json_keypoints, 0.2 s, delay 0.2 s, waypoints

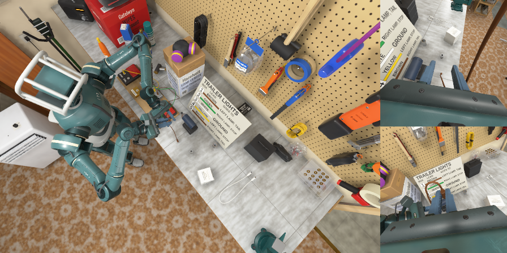R 529 -35 433, 73 51 -46, 56 -83 -2, 10. L 513 21 270, 63 -44 -64, -60 -80 -3, 40. Base. Camera 682 -325 1274, -5 32 -95, 99 16 0
{"right": {"points": [441.5, -96.1, 488.3, 520.7, -22.7, 433.7, 537.7, -47.8, 433.0]}, "left": {"points": [437.9, 74.0, 346.9, 495.3, -3.5, 269.3, 531.2, 45.0, 271.0]}, "base": [0.0, 0.0, 0.000]}

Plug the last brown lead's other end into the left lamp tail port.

{"right": {"points": [440.3, -98.1, 520.6, 521.5, -28.3, 465.5, 532.9, -44.7, 465.0]}, "left": {"points": [358.2, -28.9, 257.9, 437.6, -59.1, 167.9, 445.5, 0.2, 175.2]}, "base": [0.1, 0.0, -0.001]}
